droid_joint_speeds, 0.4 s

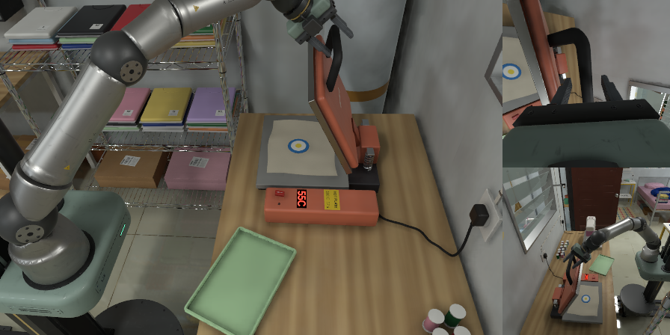R joints -36 42 11 48 -36 54 -40, 682 450 1185, 70 13 -71, 71 0 70, 56. Torso joints 497. Camera 593 -431 1644, -12 70 -71, 99 10 -7

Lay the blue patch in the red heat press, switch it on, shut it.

[0.01, 0.04, 0.00, -0.05, 0.00, 0.00, -0.01, 0.49, 0.000]
